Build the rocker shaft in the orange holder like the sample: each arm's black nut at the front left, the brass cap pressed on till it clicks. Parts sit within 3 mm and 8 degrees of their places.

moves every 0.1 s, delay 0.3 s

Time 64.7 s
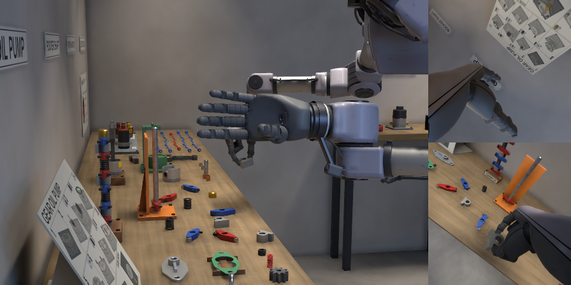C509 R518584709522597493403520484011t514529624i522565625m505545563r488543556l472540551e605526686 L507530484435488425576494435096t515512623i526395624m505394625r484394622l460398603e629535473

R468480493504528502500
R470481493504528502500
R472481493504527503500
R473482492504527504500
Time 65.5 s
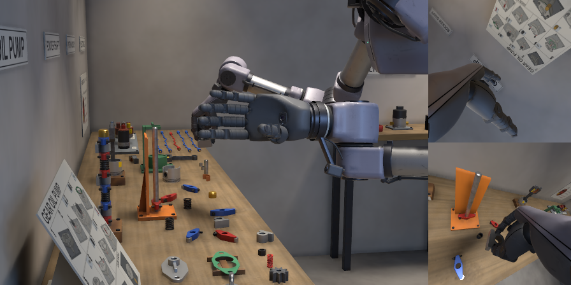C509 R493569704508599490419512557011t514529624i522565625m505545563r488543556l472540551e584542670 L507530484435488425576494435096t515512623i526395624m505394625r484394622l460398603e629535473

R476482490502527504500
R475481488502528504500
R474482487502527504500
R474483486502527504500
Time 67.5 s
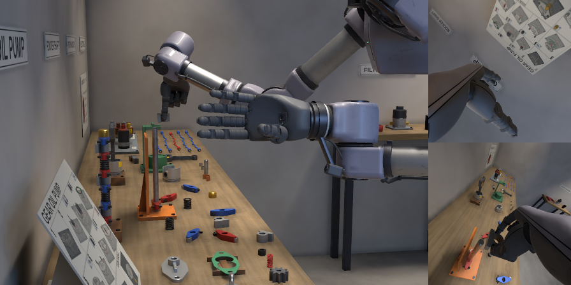C509 R464550692484599500503500600013t516527625i522565625m505545563r488543556l472540551e539535636 L507530484435488425576494435096t515512623i526395624m505394625r484394622l460398603e629535473

R493507500
R497510500
R499513500
R500515500500500501500
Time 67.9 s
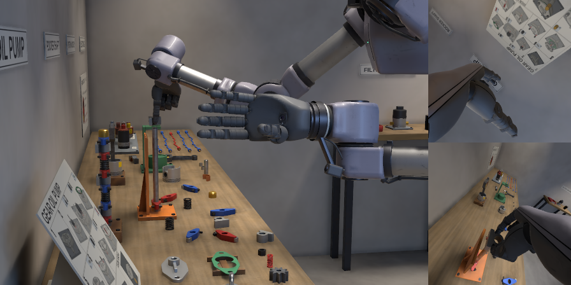C509 R458552691484599501502500600013t516527625i522565625m505545563r488543556l472540551e537533635 L507530484435488425576494435096t515512623i526395624m505394625r484394622l460398603e629535473

R501515500500500505500
R502516500499500509500
R503521500498500512500
R503527501498500513500
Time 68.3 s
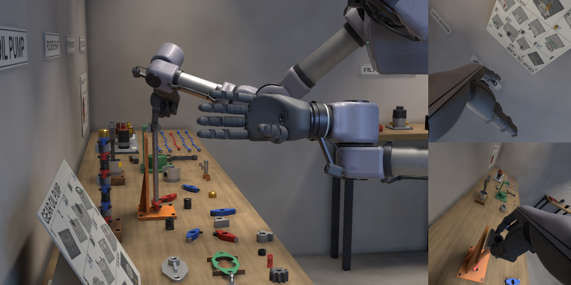C509 R458557691482598501502500600013t516527625i522565625m505545563r488543556l472540551e538534634 L507530484435488425576494435096t515512623i526395624m505394625r484394622l460398603e629535473

R502537500499500508500
R501547500t500510497i499491497
R500551500t500513497i499489497
R500551500t501515496i499487496
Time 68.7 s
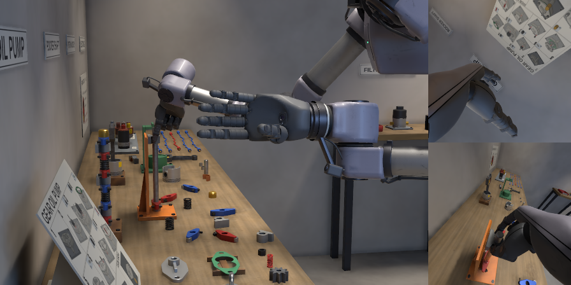C509 R458569691466594498502502600013t516527625i522565625m505545563r488543556l472540551e547543634 L507530484435488425576494435096t515512623i526395624m505394625r484394622l460398603e629535473

R501552500t503517495i499485495
R501551500t503519494i499483494
R501544500t503521494i498481493
R501538500t503521493i498480492
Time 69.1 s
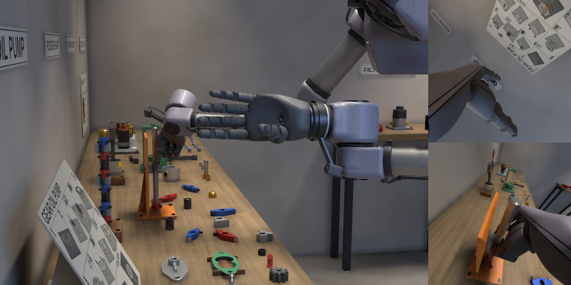C509 R458591691466594498502502600012t515528624i522565625m505545563r488543556l472540551e549545633 L507530484435488425576494435096t515512623i526395624m505394625r484394622l460398603e629535473

R501527500
R501518500t503516496i499485495
R501508500t501505499i500495499
Rt500499500i500501500
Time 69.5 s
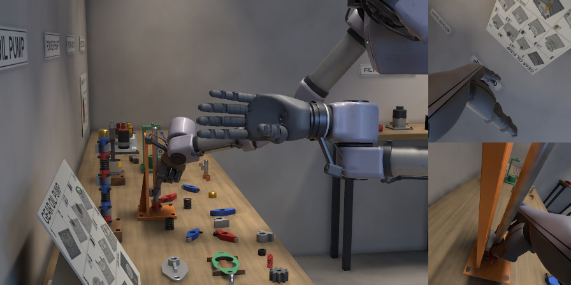C509 R458607690466594498502502600011t515529624i522565625m505545563r488543556l472540551e547543633 L507530484435488425576494435096t515512623i526395624m505394625r484394622l460398603e629535473

hold
Rt500499500
Ri500501500
Rt500497500i500502500
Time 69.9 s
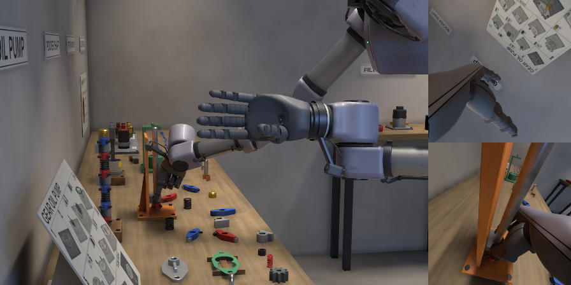C509 R458609691466594498502502600014t515527624i522567626m505545563r488543556l472540551e546542633 L507530484435488425576494435096t515512623i526395624m505394625r484394622l460398603e629535473

Rt500493500i501506500m500499503r500499503l500499502
Rt500494500m500499506r500497506l500499504
Rt500497500i500503500r500497507l500499505
Rm500500506r500498506l500499505
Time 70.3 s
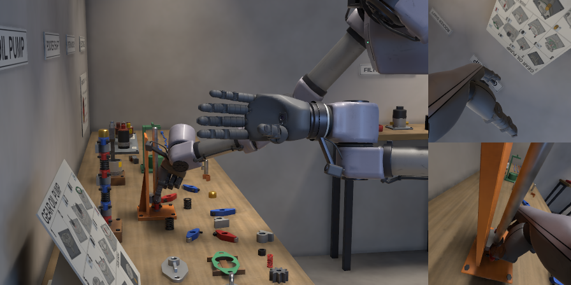C509 R458609690466594499502502600019t515523624i522569626m505545563r488543556l472540551e546542633 L507530484435488425576494435096t515512623i526395624m505394625r484394622l460398603e629535473

Rm500500506r500500504l500499504
Rl500499503
hold
Rr500500501l500500501
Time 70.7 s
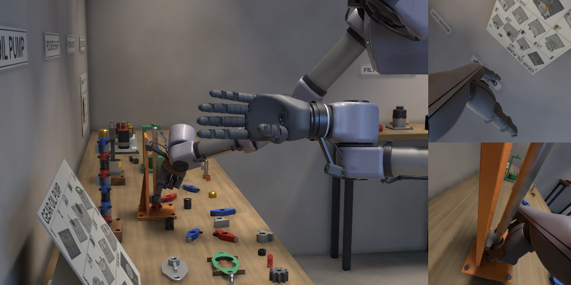C509 R458609691466594499502502600023t515520624i523573626m505544570r489540564l473538557e546542633 L507530484435488425576494435096t515512623i526395624m505394625r484394622l460398603e629535473

Rl500500501
hold
R502500501
R509496502
R518491503
R526489503500501500500
R530491502499504500500t500498500i500502500
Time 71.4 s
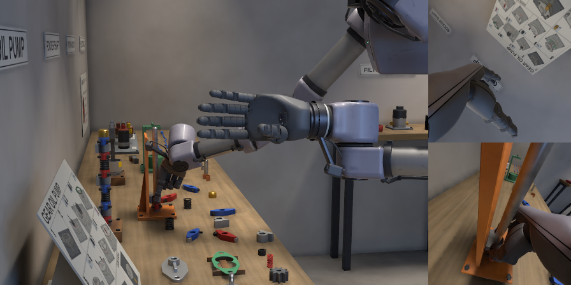C509 R459609691466594498502502600023t515520624i523573626m505544574r489540566l473538560e548544633 L507530484435488425576494435096t515512623i526395624m505394625r484394622l460398603e629535473

R529495500499513499500t500495500i500505500
R528499499498522498500t501492500i501508500
R527503497498526498500t500490500i501510500
R528505496499528498500t500489500i501511500
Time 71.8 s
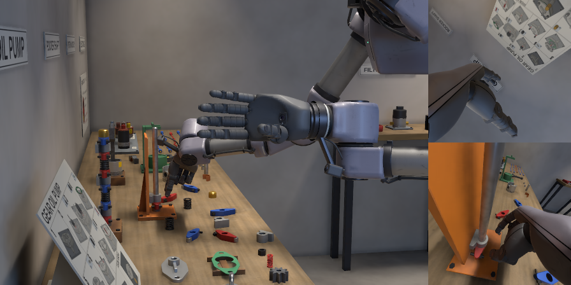C509 R470605692466594500507503600024t515519624i523574626m505544574r489540566l473538560e560551633 L507530484435488425576494435096t515512623i526395624m505394625r484394622l460398603e629535473

R529506495499528498500t500488500i501511500
R529505495499528499500t500488500i501511500
R529505496500528499500t500489500i501510500
R530506496501529499500t500492500i501507500
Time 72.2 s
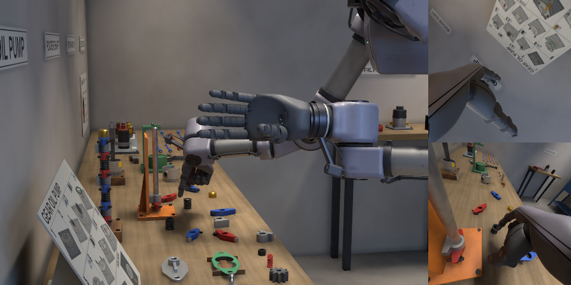C509 R482606691470595510543504590043t515507625i524586626m505544574r489540566l473538560e560552630 L507530484435488425576494435096t515512623i526395624m505394625r484394622l460398603e629535473

R529506495501529499500
R528505495501528500500
R526504495502525500500
R523504496502522500500
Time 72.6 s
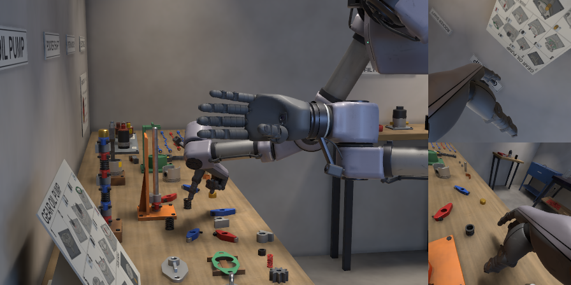C509 R495608690477595521575504566062t515494625i525598626m505544574r489540566l473538560e561552629 L507530484435488425576494435096t515512623i526395624m505394625r484394622l460398603e629535473

R516504497501516500500
R510502498501511500500
R505500499
hold
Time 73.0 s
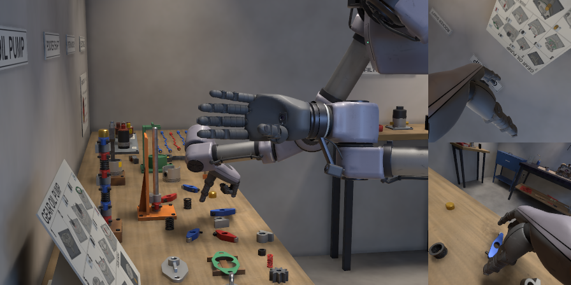C509 R505610688484594529592504539063t515493625i525599626m505544574r489540566l473538560e561552629 L507530484435488425576494435096t515512623i526395624m505394625r484394622l460398603e629535473

hold
hold
hold
hold
hold
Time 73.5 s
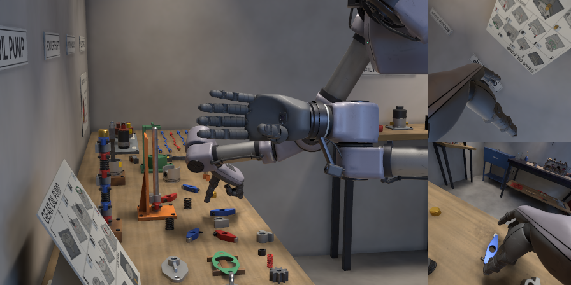C509 R508610688487594532595503530063t515493625i525599626m505544574r489540566l473538560e561552630 L507530484435488425576494435096t515512623i526395624m505394625r484394622l460398603e629535473

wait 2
R500508500500501500500
R500516499
R500518498500501499500
R500517499
R500515500
R500511500t500501500i500499500
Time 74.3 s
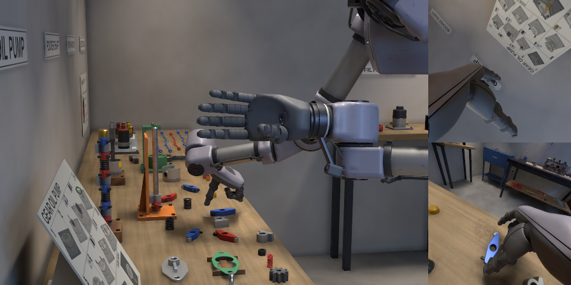C509 R508614688487594532596503529063t515493625i525599626m505544574r489540566l473538560e559551630 L507530484435488425576494435096t515512623i526395624m505394625r484394622l460398603e629535473

R500506499t500504500i499495500
Rt500508500i499492500
Rt500510500i499490500
Rt500502500i500499500
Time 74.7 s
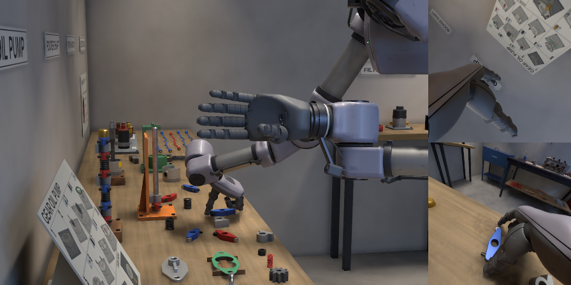C509 R508620688488594532596502529062t515494625i525598626m505544574r489540566l473538560e557550630 L507530484435488425576494435096t515512623i526395624m505394625r484394622l460398603e629535473

Rt501504501i500495501m500500499r500500499l500500499
Rt501511501i499488500m500500497r500500497l500500497
Rt501517501i499483500
Rm500500497r500500497l500500498
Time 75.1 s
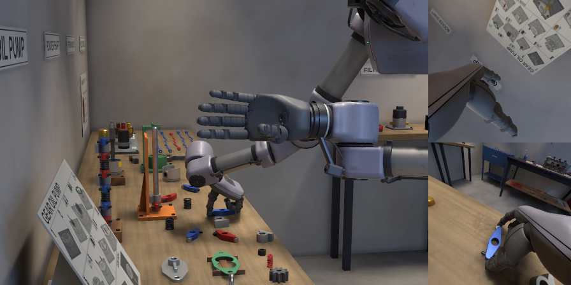C509 R508620687488594532596502529053t515500625i525592626m505544574r489540566l473538560e557550630 L507530484435488425576494435096t515512623i526395624m505394625r484394622l460398603e629535473

Rt501518500i499484499m500500497r500500497l500500498
Rm500500497l500500498
Rm500500497r500500497l500500498
Rm500500497l500500498
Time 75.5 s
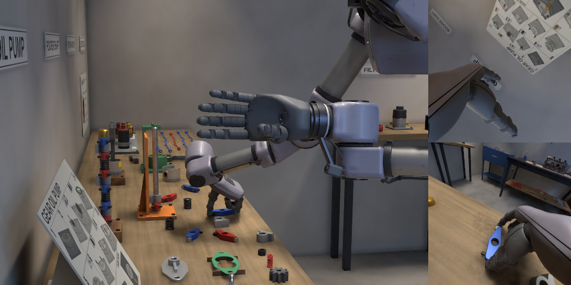C509 R508620687488594532596503529051t514501625i524589626m505544571r489540563l473538557e557550630 L507530484435488425576494435096t515512623i526395624m505394625r484394622l460398603e629535473

R500498500m500500497r500501497l500501498
R500489500
R500478500t503517500i499483500m500500497r500501498l500501498
R497465501500499500500
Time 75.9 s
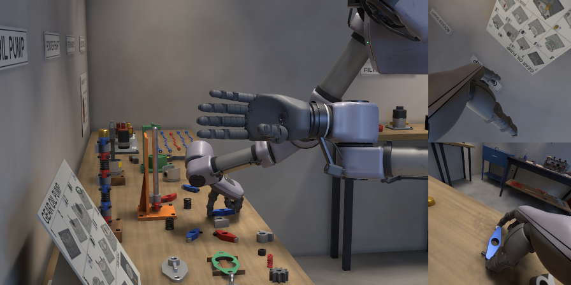C509 R508620687488594532596503529050t514501625i524590626m505544566r488541559l473538554e557551630 L507530484435488425576494435096t515512623i526395624m505394625r484394622l460398603e629535473

R494457502499496500500
R486456504498486500500m500501499r500501499l500501499
R480459506497477499500
R476461507497473499500
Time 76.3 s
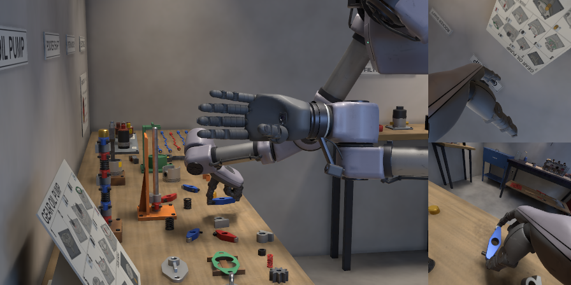C509 R507607687487594531595503531050t514502625i524590626m505544563r488542557l473539552e561552630 L507530484435488425576494435096t515512623i526395624m505394625r484394622l460398603e629535473

R474462508497472499500
R474463508498471500500
R473462507499471500500
R473462506499471501500
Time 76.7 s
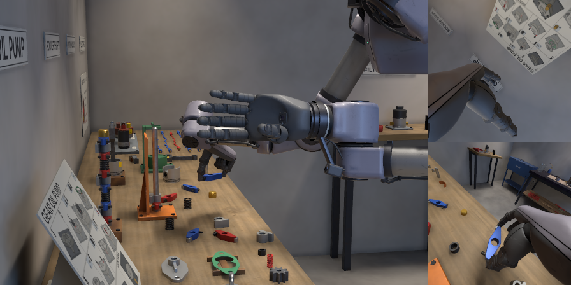C509 R498592689480596521581504559050t514502625i524590626m505545562r488543556l472540551e561552630 L507530484435488425576494435096t515512623i526395624m505394625r484394622l460398603e629535473

R473462506499471501500
R475464505500472501500
R474464505501471502500
R473465504501471503500
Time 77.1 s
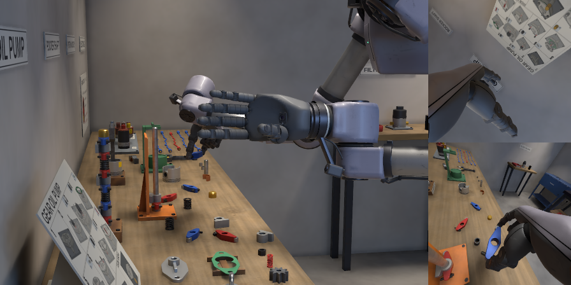C509 R487576692473596509550506587050t514502625i524590626m505545562r488543556l472540551e560551633 L507530484435488425576494435096t515512623i526395624m505394625r484394622l460398603e629535473

R473466504502472503500
R474469503502475503500
R477475502502479503500
R483483501501485502500
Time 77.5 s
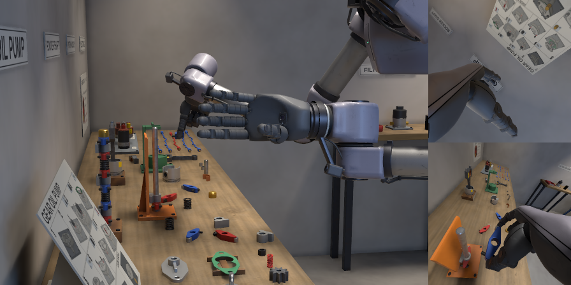C509 R474559693469595497504505600050t514502625i524590626m505545562r488543556l472540551e556547640 L507530484435488425576494435096t515512623i526395624m505394625r484394622l460398603e629535473

R488489501501490502500
R494495500501495501500
hold
hold
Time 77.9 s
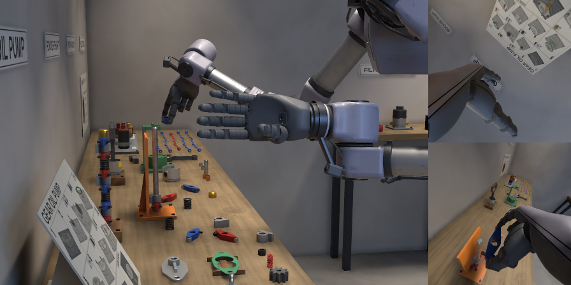C509 R467552694468594491482503598050t514502625i524590626m505545562r488543556l472540551e554544643 L507530484435488425576494435096t515512623i526395624m505394625r484394622l460398603e629535473

hold
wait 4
R491502499499501500500t503517501
R483505497500502500500
R482505497
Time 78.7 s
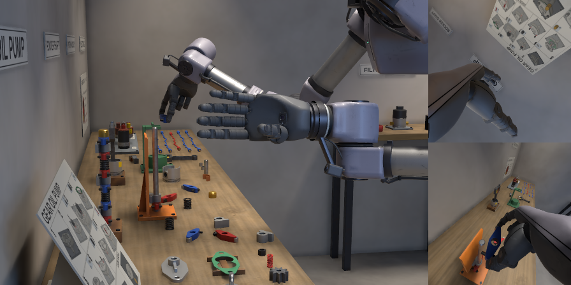C509 R466551694467594491479502598050t514502625i524590626m505545562r488543556l472540551e553544644 L507530484435488425576494435096t515512623i526395624m505394625r484394622l460398603e629535473

R487506498
R494507500
R498511500
R500516499
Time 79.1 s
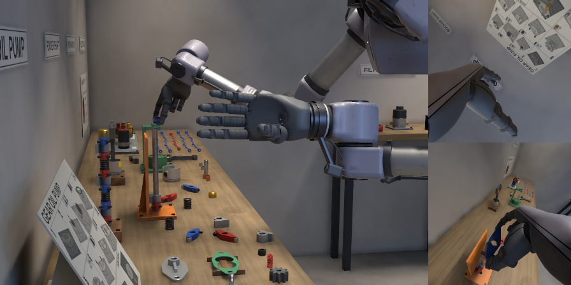C509 R460552693467594491481502598051t515502625i524590626m505545562r488543556l472540551e549542642 L507530484435488425576494435096t515512623i526395624m505394625r484394622l460398603e629535473

R500521499
R500531500
R500542500
R501551499
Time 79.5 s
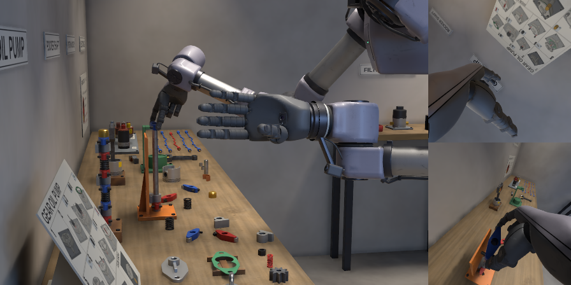C509 R459558692467594491481502598051t515502625i524590626m505545562r488543556l472540551e549543640 L507530484435488425576494435096t515512623i526395624m505394625r484394622l460398603e629535473

R500552499
R500554500
R500553500
R500548499
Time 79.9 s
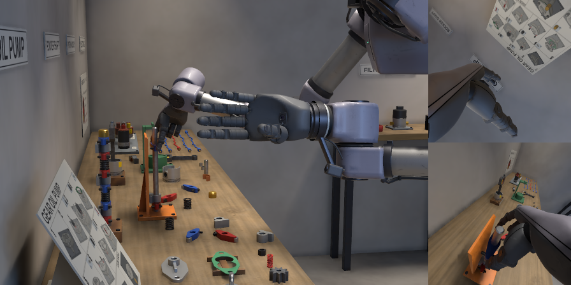C509 R459577692467594491481502598051t515502625i524590626m505545562r488543556l472540551e553546638 L507530484435488425576494435096t515512623i526395624m505394625r484394622l460398603e629535473

R500540499
R500529499
R500517499t502512500i499487500
R500509499t500504500i499495500
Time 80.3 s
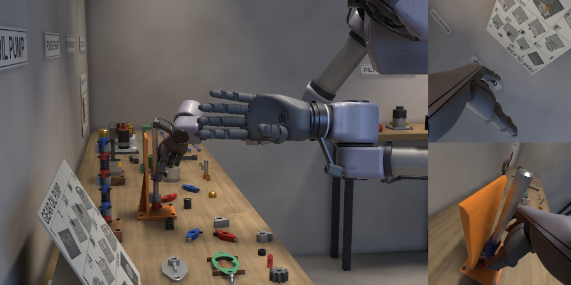C509 R459596692467594491481502598050t515502625i524590626m505545562r488543556l472540551e553546637 L507530484435488425576494435096t515512623i526395624m505394625r484394622l460398603e629535473

Rt500499500i500501500
hold
Rt500499500
Rt500499500i500500501
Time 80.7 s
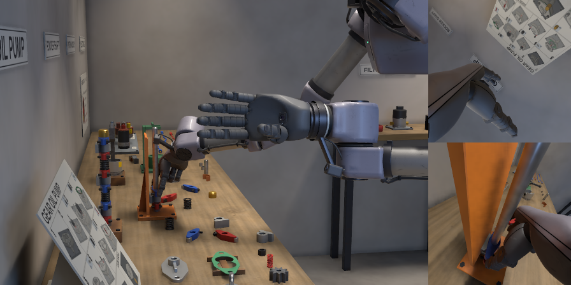C509 R459605692467594491481502598051t515502625i525591626m505545562r488543556l472540551e552546636 L507530485435488425576494435096t515512623i526395624m505394625r484394622l460398603e629535473

Rt500497500i500502500
Rt500494500i501506500m500499503r500499503l500499502
Rm500499506r500498506l500499504
Ri500503500m500500507r500497507l500499504
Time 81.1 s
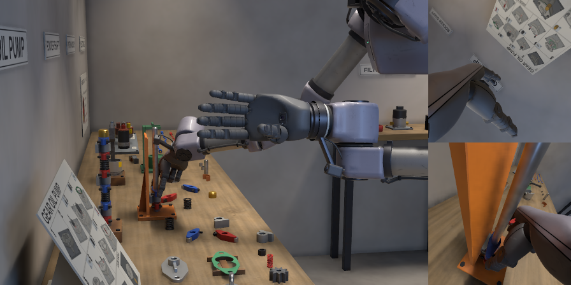C509 R459605692467594491481502598054t515500625i525593626m505545562r488543556l472540551e552546636 L507530484435488425576494435096t515512623i526395624m505394625r484394622l460398603e629535473

Rm500500506r500499506l500499505
Rm500500506r500500504l500499504
Rl500499504
hold
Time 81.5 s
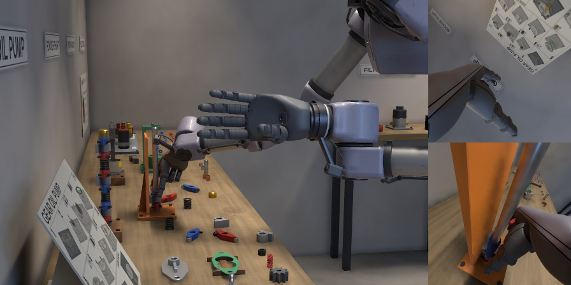C509 R459605692467594492481502598062t515494625i525599626m505544569r489540562l473539555e552546636 L507530484435488425576494435096t515512623i526395624m505394625r484394622l460398603e629535473

Rr500500501
R501499501
R509495502
R518490503
R526487500499499499500
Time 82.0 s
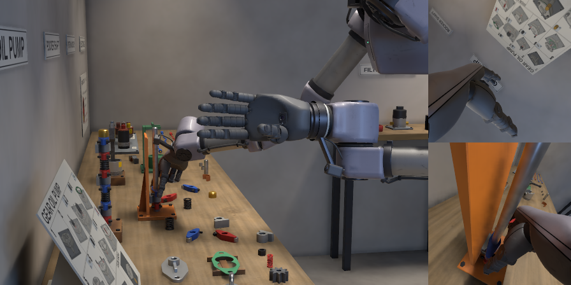C509 R459605692467594492481502598062t515494625i525599626m505544574r489540565l473538560e552546636 L507530484435488425576494435096t515512623i526395624m505394625r484394622l460398603e629535473

R527485496499496497500i500499500
R523486488497489493500t500504500i499496500
R518487480496482489500t500507500i499493500
R514489475495477488500t500509500i499491500
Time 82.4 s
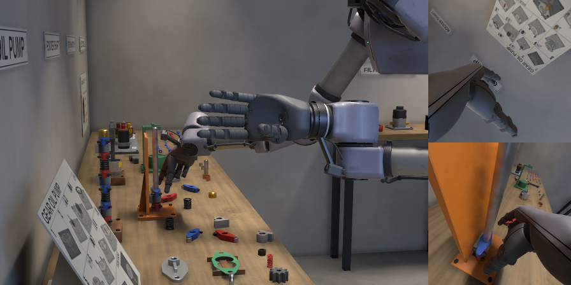C509 R465601693467594491480503598062t515494625i525599626m505544574r489540566l473538560e560550637 L507530484435488425576494435096t515512623i526395624m505394625r484394622l460398603e629535473

R511492474494475489500t500509499i499490499
R507495474493473491500t500509500i499490500
R502498474493472493500t500509500i499490500
R497502476494473496500t500510500i499490500
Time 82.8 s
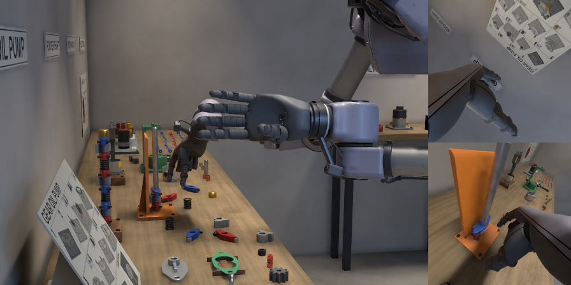C509 R474595685483597481460511591051t515501625i525591626m505544574r489540566l473538560e567553638 L507530484435488425576494435096t515512623i526395624m505394625r484394622l460398603e629535473

R493506477494473499500t500509500i499495500
R490510478494473502500t500507500i499495500
R488514479494473505500t500499500i500496500
R488517479496474508500t500505499i499489498m500500498r500500498l500500498
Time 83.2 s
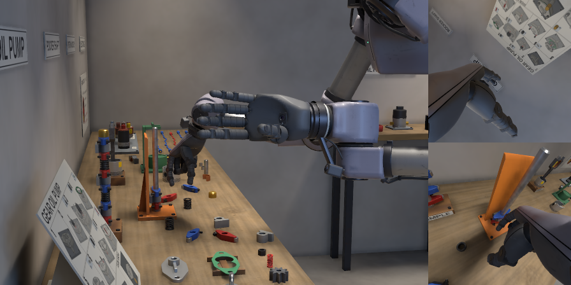C509 R476595672504595469427524564031t515514625i523577626m505544574r489540566l473538560e567552640 L507530484435488425576494435096t515512623i526395624m505394625r484394622l460398603e629535473

R489518479497475511500t500501500i500499500m500500501r500499500l500500499
R492517479498478513500t500504500i500499500m500500501
R494515482498482513500t500499500i500505501r500500501l500500501
R497512487499488510500t500500499
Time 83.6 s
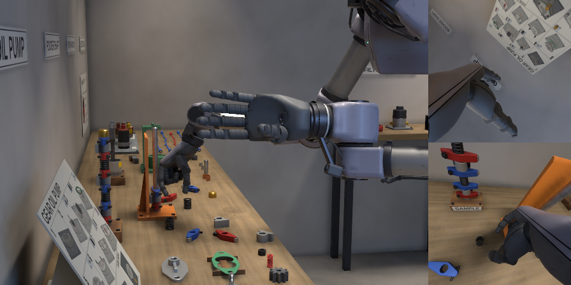C509 R472600664510593466408522534025t515518625i523571625m505544573r489540566l473538559e564551640 L507530485435488425576494435096t515512623i526395624m505394625r484394622l460398603e629535473

R498507492500493507500t500499500
R499503496500497503500
R500501498
hold
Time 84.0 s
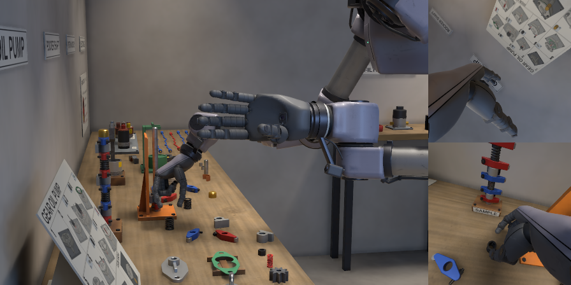C509 R469607656503594466400505506023t515520624i523573626m505544574r489540566l473538559e566552640 L507530484435488425576494435096t515512623i526395624m505394625r484394622l460398603e629535473

R500500500500500500500
hold
hold
hold
R500508501
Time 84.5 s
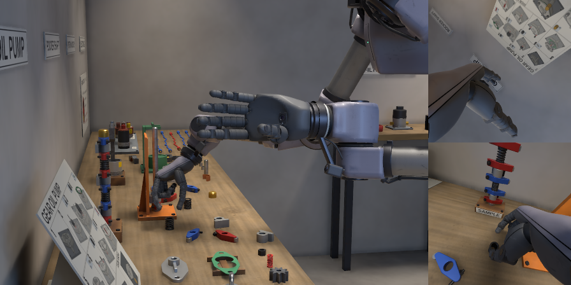C509 R469607656502594466400504504024t515519625i523573626m505544574r489540566l473538559e566552640 L507530484435488425576494435096t515512623i526395624m505394625r484394622l460398603e629535473

R500516501500499500500
R500519501
R500517501
R501515500
R501512500t500503500i500498500
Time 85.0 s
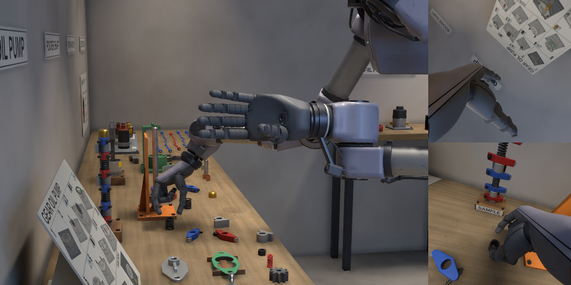C509 R469611656502594466400504503024t515519625i523573626m505544574r489540566l473538559e565552640 L507530484435488425576494435096t515512623i526395624m505394625r484394622l460398603e629535473

R500507500t500506500i499494500
Rt500509500i499491500
Rt500510500i499490500
R500500500t500505500i499494500
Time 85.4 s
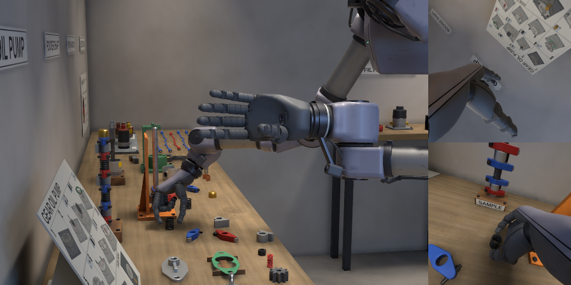C509 R469617656502594466400504503020t515522625i523571626m505544574r489540566l473538559e563551640 L507530484435488425576494435096t515512623i526395624m505394625r484394622l460398603e629535473

Rt500500499i500498499
Rt501505498i500493497m500500499r500500499
Rt501511497i499488496m500500497r500500497l500500498
Rt502515496i499486496
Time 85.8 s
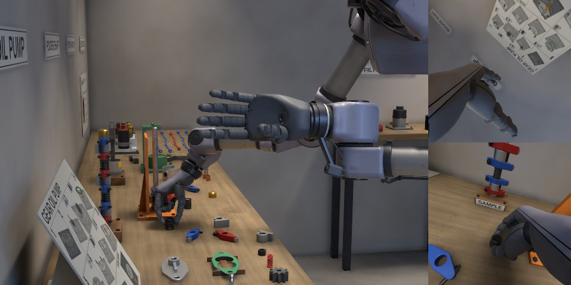C509 R469617656502594466400504504011t515528625i522564626m505544574r489540566l473538559e563551640 L507530484435488425576494435096t515512623i526395624m505394625r484394622l460398603e629535473

Rm500500497r500500497l500500497
Rm500500497r500500497
Ri499487495m500500497l500500498
Rm500500497r500500497l500500498
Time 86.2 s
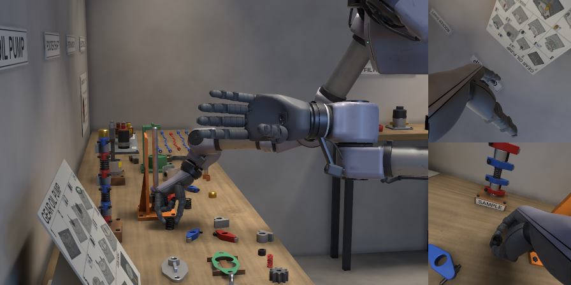C509 R469617656502594466400504504009t514529624i522562625m505544571r489540563l473538558e563551640 L507530484435488425576494435096t515512623i526395624m505394625r484394622l460398603e629535473

R500499500
R500490500t504514496m500500497r500501497l500501498
R500479500
R500467502m500500497r500501498l500501498
